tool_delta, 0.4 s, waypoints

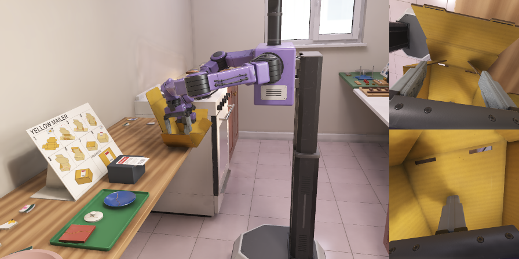R -66 584 1765, -1 100 0, 97 1 -22, 0. L -95 501 1596, 15 99 -4, -96 15 21, 94. Base. Camera 1439, -1 30 95, 100 5 0

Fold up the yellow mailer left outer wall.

R501501509499500499500 L500493518490500501501
